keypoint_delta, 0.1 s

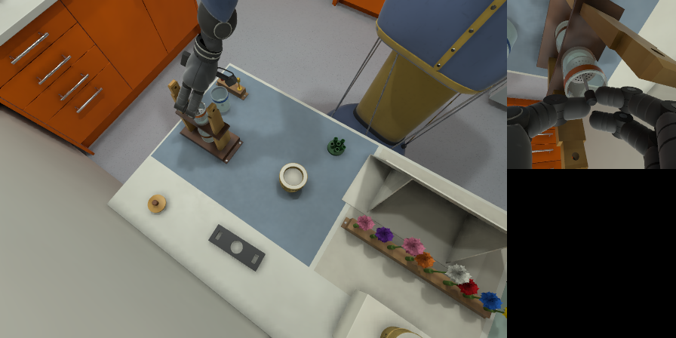R -201 579 392, -44 88 -16, -22 -27 -94, 1, tips 0 -13 159, 15 13 160, -15 9 160. Base. Camera 782, -4 94 33, 100 4 0

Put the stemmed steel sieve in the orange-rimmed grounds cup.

R501503501498499495500501503t500502499i500496498m500500500 B500500500
